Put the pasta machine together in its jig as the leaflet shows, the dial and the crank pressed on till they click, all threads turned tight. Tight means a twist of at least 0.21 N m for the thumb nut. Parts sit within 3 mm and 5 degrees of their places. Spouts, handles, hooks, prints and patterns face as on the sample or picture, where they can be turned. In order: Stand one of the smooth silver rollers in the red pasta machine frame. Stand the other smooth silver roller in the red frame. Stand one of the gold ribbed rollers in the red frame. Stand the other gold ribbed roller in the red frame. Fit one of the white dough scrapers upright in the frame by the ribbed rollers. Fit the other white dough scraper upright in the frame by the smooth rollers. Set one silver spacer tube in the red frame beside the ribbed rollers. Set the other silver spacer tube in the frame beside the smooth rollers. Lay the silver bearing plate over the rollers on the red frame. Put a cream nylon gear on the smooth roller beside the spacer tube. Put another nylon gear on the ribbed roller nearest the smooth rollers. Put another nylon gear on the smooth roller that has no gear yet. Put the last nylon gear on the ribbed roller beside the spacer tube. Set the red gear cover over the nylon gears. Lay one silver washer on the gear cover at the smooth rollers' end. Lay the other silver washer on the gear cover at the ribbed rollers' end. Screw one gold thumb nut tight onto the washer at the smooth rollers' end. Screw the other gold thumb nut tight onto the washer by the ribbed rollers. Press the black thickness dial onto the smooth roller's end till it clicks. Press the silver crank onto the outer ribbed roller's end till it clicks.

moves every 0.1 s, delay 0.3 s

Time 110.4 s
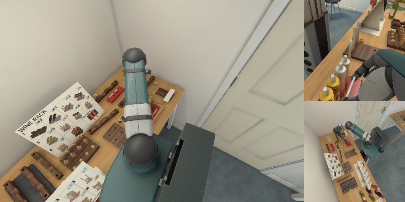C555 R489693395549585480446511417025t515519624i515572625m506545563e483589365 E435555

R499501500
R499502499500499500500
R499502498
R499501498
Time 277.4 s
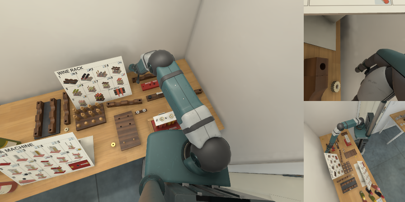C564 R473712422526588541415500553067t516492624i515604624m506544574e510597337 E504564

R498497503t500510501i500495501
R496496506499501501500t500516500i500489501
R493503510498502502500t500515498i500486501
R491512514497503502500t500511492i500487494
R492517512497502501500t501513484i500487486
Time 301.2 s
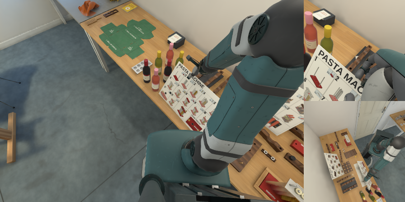C564 R559659371461592506568524570022t517521606i517572607m506544574e552533294 E504564

R514500500496517507500
R514500500496517507500
R514500500496517507500
R514501499496517507500
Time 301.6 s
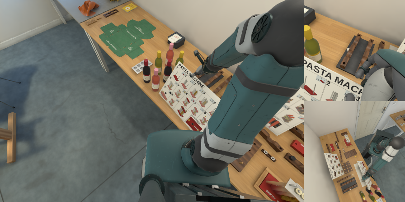C564 R564659371453587513579535549022t517521606i517572607m506544574e554534295 E504564

R514501500495517507500
R514500500495518507500
R513500500495518506500
R513500499495517506500
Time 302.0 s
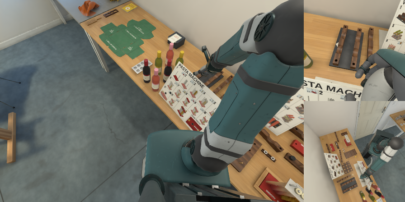C564 R569659371448583521585546527022t517521606i517572607m506544574e556535297 E504564

R513500499495517506500
R513500499494517506500
R512500499494517505500
R512500499494518505500
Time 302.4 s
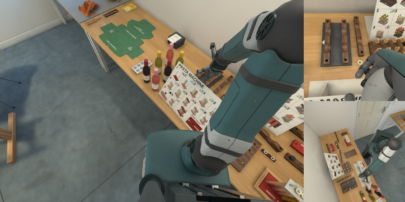C564 R574659372447580528584555501022t517521606i517572607m506544574e559536298 E504564

R512500499494518505500
R512501499493517505500
R512500500492517504500
R512500500492517504500
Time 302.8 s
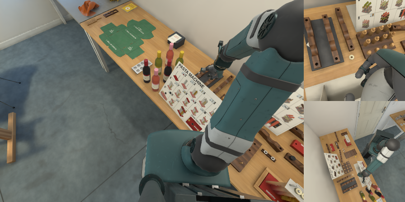C564 R579659371449579535576560476022t517521606i517572607m506544574e561537300 E504564

R511500500493516503500
R507500500495510502500
hold
hold
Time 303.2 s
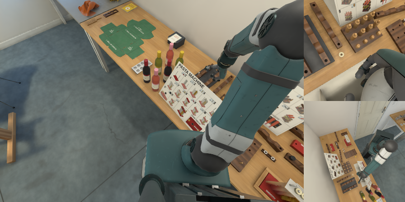C564 R584659371453580538563561452022t517521606i517572607m506544574e563539303 E504564

hold
R504499499497507501500
R508499499493513502500
R511500500491517503500
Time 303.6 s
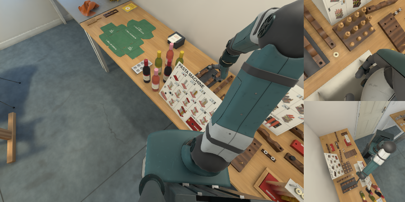C564 R586659371454580539560560446022t517521606i517572607m506544574e564540304 E504564

R511500500491517502500
R511500500490517502500
R511500500490516502500
R511500500490516501500
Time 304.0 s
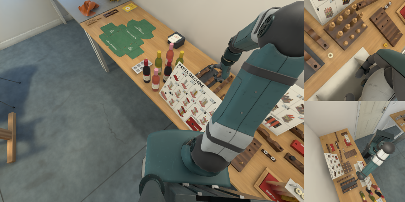C564 R589659371459583539546556431022t517521606i517572607m506544574e566542307 E504564

R511500500490517501500
R510499500490517500500
R510499501490516500500
R511500501489515500500
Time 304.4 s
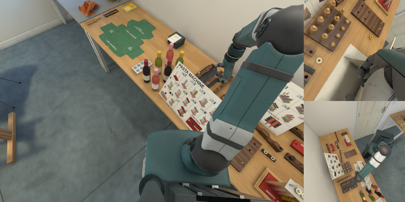C564 R593659371465586537530547417022t517521606i517572607m506544574e569546310 E504564

R511500501489516499500
R511500501489516499500
R511500501489515498500
R511501501488515498500
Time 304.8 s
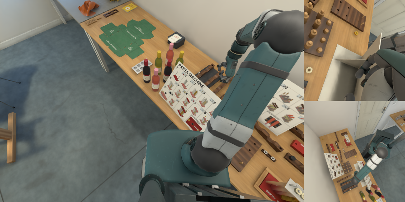C564 R599659371474592529506532405022t517521606i517572607m506544574e574553316 E504564

R511503501488515498500
R511512501488514497500
R511524501488514497500
R509540501490511497500
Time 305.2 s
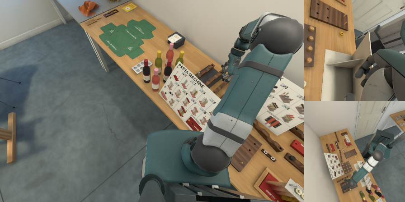C564 R604659371482597518485516402022t517521606i517572607m506544574e578561322 E504564

R506552501493507498500
R503557501497504499500
R501557500
R500557500
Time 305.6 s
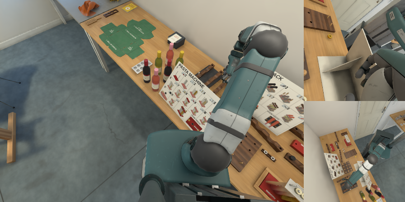C564 R608671371488599506468501405022t517521606i517572607m506544574e583577329 E504564

R500558500
R500556500
R499553500
R499542500
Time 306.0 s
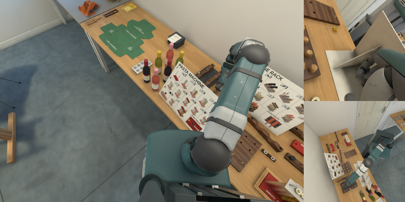C564 R609695371488599504466499406022t517521606i517572607m506544574e586594334 E504564

R500530500
R500515500
R500505500
hold
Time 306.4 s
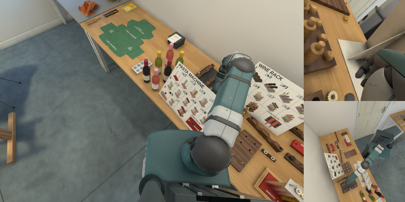C564 R608715371488599504466499406022t517521606i517572607m506544574e587609336 E504564

R500499500500500500500
hold
hold
R498509501
R495520502500499500500
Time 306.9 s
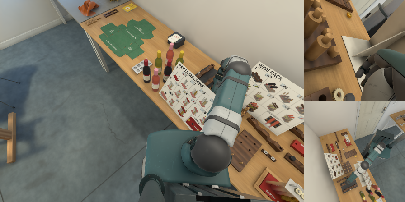C564 R608717371488599504466500406022t517521606i517572607m506544574e587610336 E504564

R494527502
R495528502500499500500
R497524501
R498518500501499500500
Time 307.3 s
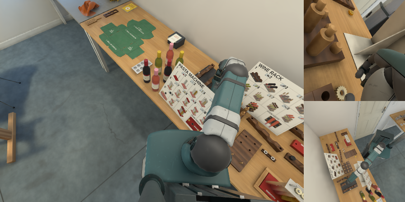C564 R607724371488599504467500406022t517521606i517572607m506544574e586617336 E504564

R499510500
hold
hold
hold
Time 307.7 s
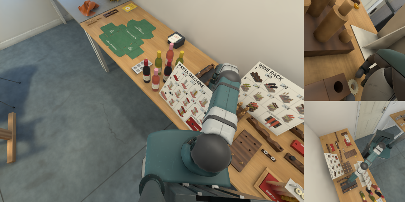C564 R606732371488599504468500405022t517521606i517572607m506544574e585625336 E504564

Rt500505500i500495500
hold
Ri500495500
Ri501495500
Rt501501500i501495500
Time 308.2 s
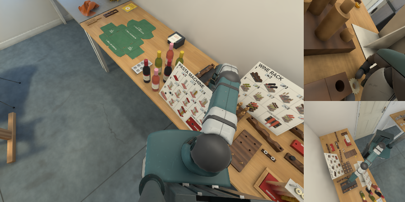C564 R606732372488599504468500405017t517525606i517569608m506544574e585625336 E504564

Rt501502500i501495500
Rt500503500i500495500
Rt500500499i500499499
Rt500502498i500498498m500500498
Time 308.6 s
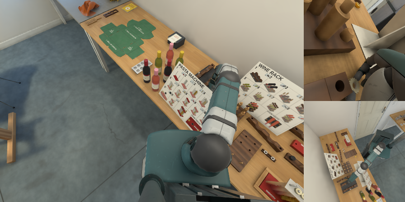C564 R606732372488599504468500405012t517527606i518563608m506544574e585625336 E504564

Rt500505498i501496497m500500497
R500499500m500500497
R500496500t500505499i501494498m500500497
R500492500m500500497
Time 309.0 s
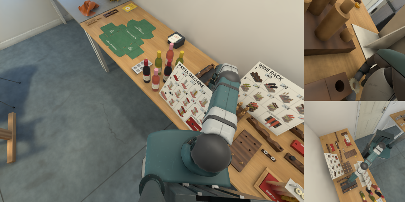C564 R606732371488599504468500405010t517528606i518563607m507544572e585625336 E504564

R500488500m500500497
R500485500i501493497m500500497
R500485500
R500488500m500500497
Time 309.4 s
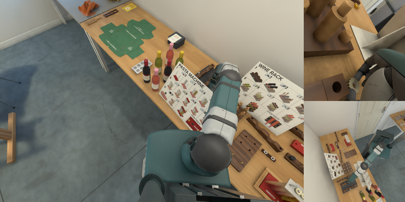C564 R606729371488599504468500405010t517529606i518563608m507544568e585621336 E504564

hold
Rm500500497
R500500500
hold
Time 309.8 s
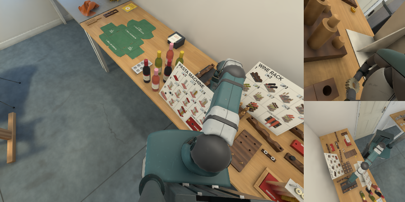C564 R606724372488599504468500405010t517529607i518563608m507544565e585616336 E504564

hold
R500488500
R501474500
R504459500503497502500
R506455500506494503500
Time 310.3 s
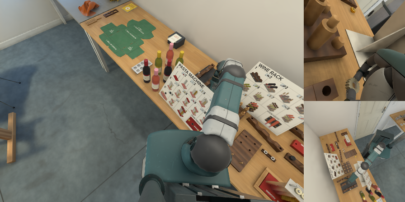C564 R606723371488599504468500405010t517529607i518563608m507544563e585614336 E504564

R510463500510491505500
R512477499511488505500
R514487499512486506500
R514491501512486505500
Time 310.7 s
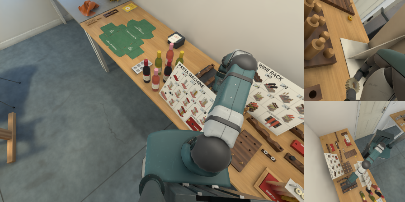C564 R608707372484598511475507403010t517529607i518563608m507544563e586596335 E504564

R513492501512486504500
R512492500512486503500
R513492500512485502500
R513492501512485502500
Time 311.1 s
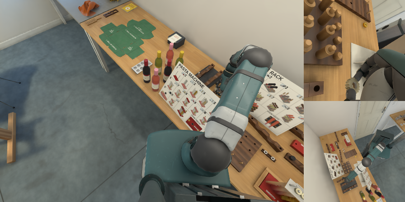C564 R613702372474593524494523403010t517529607i518563608m507544563e589588330 E504564

R513492501512484501500
R513492501511484500500
R513492501511484500500
R513493501510484499500
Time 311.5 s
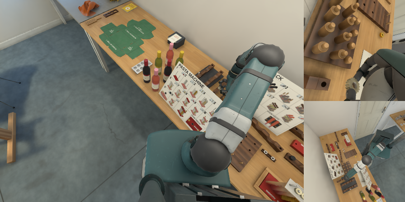C564 R619698373465588533514540409010t517529607i518563608m507544563e591581326 E504564

R513492502510484499500
R512492501509483498500
R513492501509483497500
R513492501509483497500
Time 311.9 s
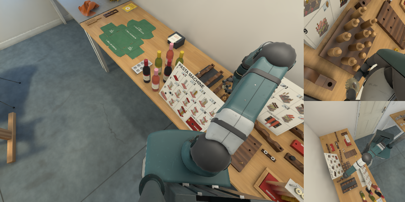C564 R624695373457583536534552422010t517529607i518563608m507544563e593577323 E504564

R512492502508483496500
R512492502508483496500
R512492502507483495500
R512492502507483495500
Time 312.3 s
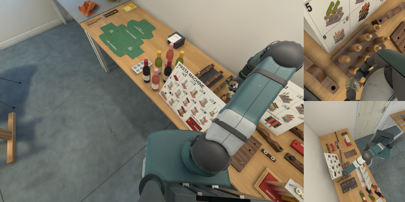C564 R629692374451580535553559440010t517529607i518563608m507544563e594573319 E504564

R512492502506483495500
R512492502506483494500
R512492502506483494500
R511491501505483493500
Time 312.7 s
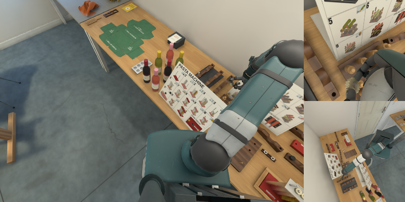C564 R634688374448580531570560461010t517529607i518563608m507544563e595570317 E504564

R511491501505483493500
R511492502504483492500
R511492502504483492500
R511492502503483492500
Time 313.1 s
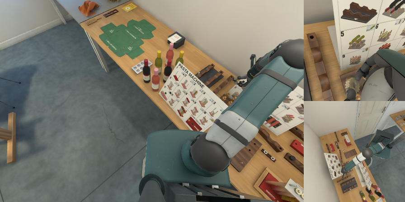C564 R639685375449583524582555484010t517529607i518563608m507544563e595567315 E504564

R510492502503483491500
R510492502503483491500
R509492502502483491500
R509492501502483490500
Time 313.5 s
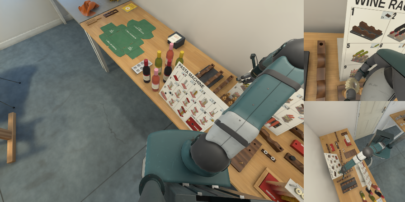C564 R643682375455588516589545508010t517529607i518563608m507544563e595565313 E504564

R510492501501483490500
R510491502501484490500
R509492502501484490500
R509492501500484489500
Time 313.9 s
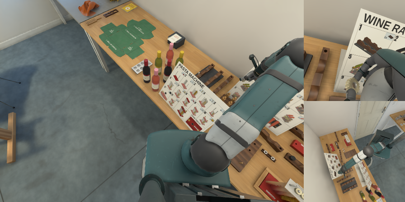C564 R648679375464593508589532532010t517529607i518563608m507544563e595563311 E504564

R509492501500484489500
R509492501500485489500
R509492502500485488500
R508493501499485488500
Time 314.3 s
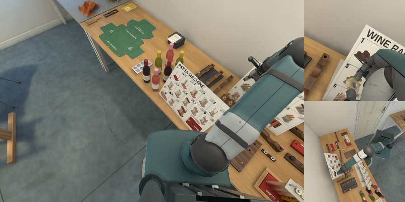C564 R652676376478597501584518552010t517529607i518563608m507544563e595562310 E504564

R508493501498486488500
R508493501498487489500t499503498m500501499
R506494501499489491500
R504496501499492493500
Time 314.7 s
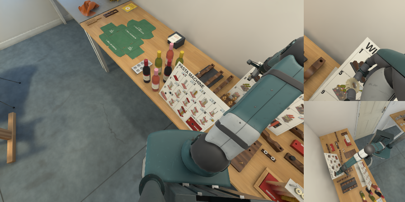C564 R656673376495600497573506568010t517529607i518563608m507544563e594560309 E504564

hold
R501500500500499499500
hold
hold
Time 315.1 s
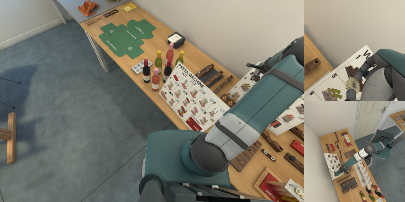C564 R659671376505600495564500576010t517529606i518563608m507545562e594559308 E504564

R499500500 B499500499
B494500493
B484500482
B472501472
R501498497 B461501466
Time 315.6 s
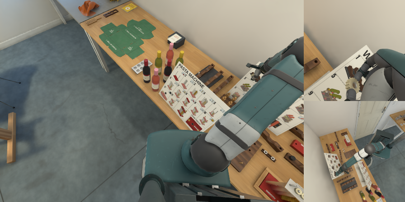C564 R659671376505600495564500576010t517529606i518563608m507545562e594559307 E504564

B451501457
B443501447
R500500499 B437502437
R501499498 B433503430
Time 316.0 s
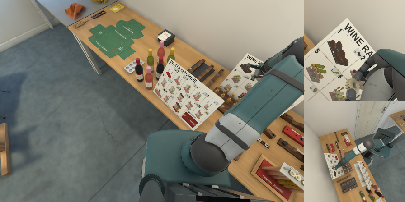C564 R659671376505600495565500576010t517529606i518563608m507545562e594559304 E504564

B431503425
B431503425
R499500500 B433503426
B438503429
